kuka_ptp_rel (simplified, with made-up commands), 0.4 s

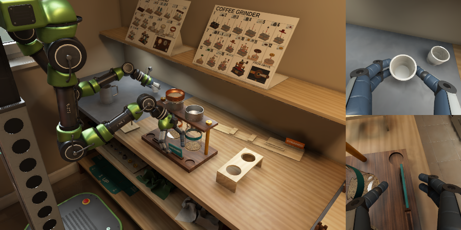R joints 14 -13 128 -20 -71 156, 402 -418 883, -10 -55 -83, -99 8 6, 65, tips 0 -41 145, 12 40 147, -12 41 147. L joints -8 16 88 32 -55 82, 735 119 886, 73 14 -67, 17 -99 -2, 44, tips 0 30 145, 12 -31 147, -12 -31 147. Torso joints 597. Base. Camera -250 -1098 1623, 58 62 -52, 73 -68 0

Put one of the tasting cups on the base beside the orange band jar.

R: PTP_REL {A1 -16.29, A2 -6.46, A3 4.64, A4 -18.91, A5 -0.75, A6 4.48}
R: GRIP(64.9)
L: PTP_REL {A1 5.48, A2 -6.77, A3 8.53, A4 17.30, A5 -24.35, A6 -21.58}
L: GRIP(29.4)
